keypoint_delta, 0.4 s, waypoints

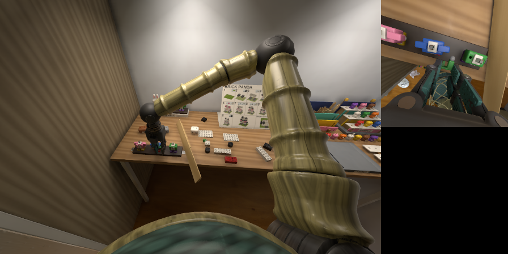R -161 534 435, 1 100 1, 100 -1 -9, 23. Base. Head -16 41. Camera 1378, 0 66 75, 100 0 0

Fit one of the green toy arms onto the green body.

R499546497510500497486501500 B500500500 E501500
